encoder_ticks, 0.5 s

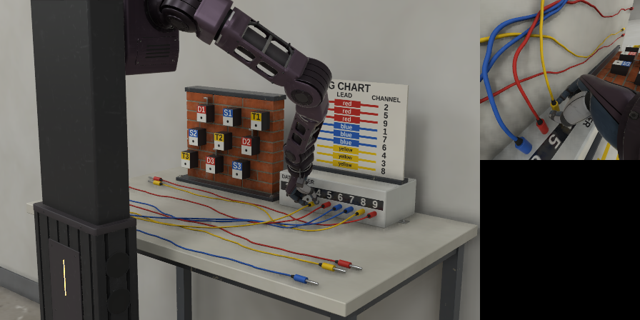R joints 52 38 -105 77 22 -17 -27, 502 -155 39, 67 -25 -70, -9 91 -41, 8, tips 14 25 104, 13 54 105, 6 38 53, -8 36 47, -18 35 43. Torso joints 873. Base. Camera -913 -1335 561, 68 70 -22, 72 -70 0
2639,2475,849,2920,2296,1853,1744,8,14,25,104,13,54,105,6,38,53,-8,36,47,-18,35,43,873,0,0,2048

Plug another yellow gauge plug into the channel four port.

2600,2507,886,2974,2247,1825,1754,9,13,24,104,12,55,105,6,36,61,-8,34,54,-17,33,48,873,0,0,2048
